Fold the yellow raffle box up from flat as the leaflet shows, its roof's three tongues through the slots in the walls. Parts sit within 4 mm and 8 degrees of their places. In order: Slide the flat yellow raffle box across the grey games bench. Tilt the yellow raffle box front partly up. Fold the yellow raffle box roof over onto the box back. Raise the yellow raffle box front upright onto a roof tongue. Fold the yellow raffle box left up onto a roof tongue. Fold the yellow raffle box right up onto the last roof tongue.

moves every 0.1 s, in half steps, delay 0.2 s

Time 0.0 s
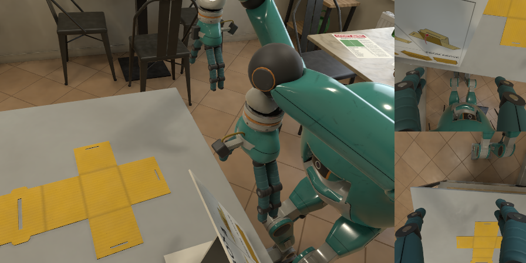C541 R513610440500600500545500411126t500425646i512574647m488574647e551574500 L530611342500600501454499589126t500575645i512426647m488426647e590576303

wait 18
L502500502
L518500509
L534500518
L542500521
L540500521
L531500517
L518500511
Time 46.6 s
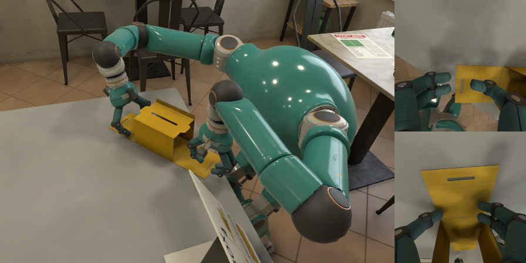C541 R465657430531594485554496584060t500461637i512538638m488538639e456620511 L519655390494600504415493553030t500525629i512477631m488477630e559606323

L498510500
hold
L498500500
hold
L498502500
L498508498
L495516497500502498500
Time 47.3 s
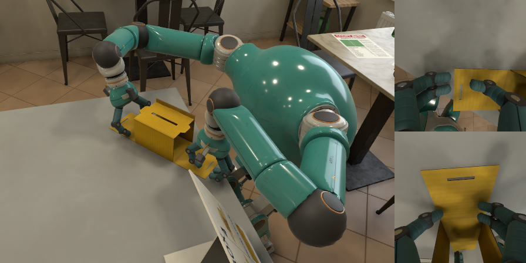C541 R465657430531594485554496584060t500461637i512538638m488538639e456620511 L518659390494600504415493553030t500524630i512477631m488477630e558609323

L495514497
L494506499
L490504504m500499500
L487504506
L487502506m500499501
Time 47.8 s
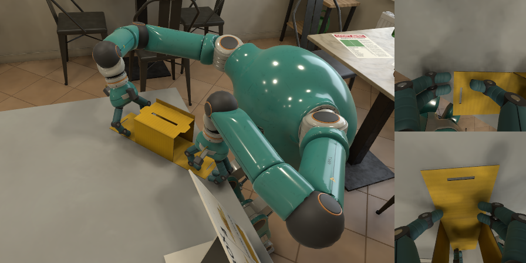C541 R465657430531594485554496584060t500461637i512538638m488538639e456620511 L518661390495600504416493553030t500524630i512477630m488478630e557610323

L489502506i500499501
L490504504500500502500
L492504503i500502500
Lm500503500
Li500504500
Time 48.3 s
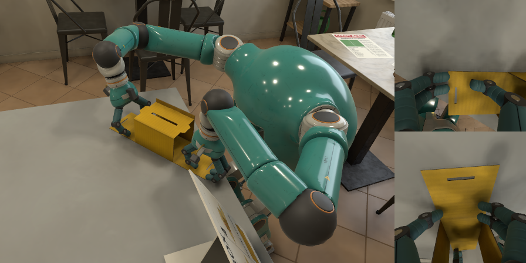C541 R465657430531594485554496584060t500461637i512538638m488538639e456620511 L516661391495600504416494553033t500524630i512475631m488475631e555610324

Lm500504500
Li500505499m500505500
L498500500500500500500
L496490501i500506499m500506500
L492478503502500502500
L489462506503500506500m500505499
L485450509506500509500i500506498m500506498
L478444512508500513500
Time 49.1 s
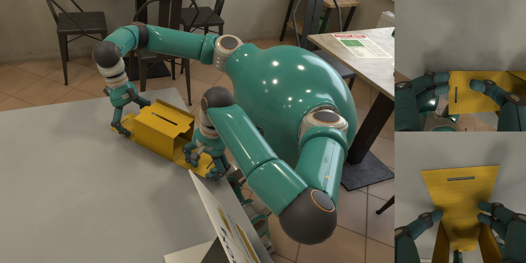C541 R465657430531594485554496584060t500461637i512538638m488538639e456620511 L516658391495600504416494554032t500524629i512475632m488475632e555609324

L471444517511500518500i500507497m500507497
L465448520514500520500
L459454523514500520500i500508497m500508497
R500520500 L454462528512500520500
L452470529511500518500e486490511
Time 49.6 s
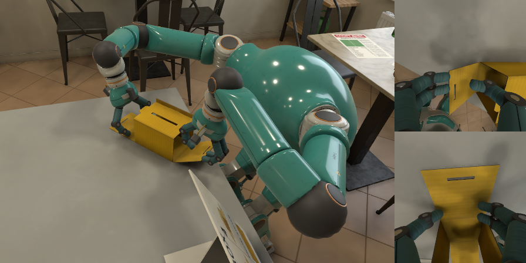C541 R465657431531594485554496584060t500461637i512538638m488538639e456620511 L511643394483598511418479553031t500524630i512476630m488476630e557604324

L452478529508500513500i500501501m500501502
L454484528506500509500i500498502m500499503
L461490523i500497502m500497503
R500518500 L469496518503500504500i500496502m500496503
L476498512i500496502m500495503
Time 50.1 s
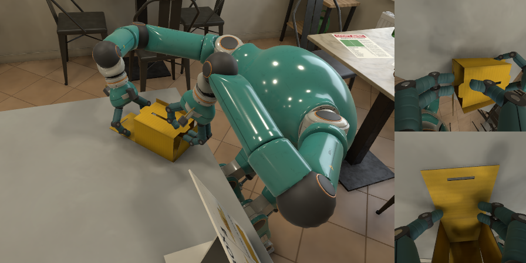C541 R465657431531594485554496584060t500461637i512538638m488538639e456621511 L499635402470593519421464550024t500524630i512483628m488483628e551602328

Rt500499501 L485500509i500496502m500495503
L489502506i500497501m500495503
Lm500496502
hold
hold
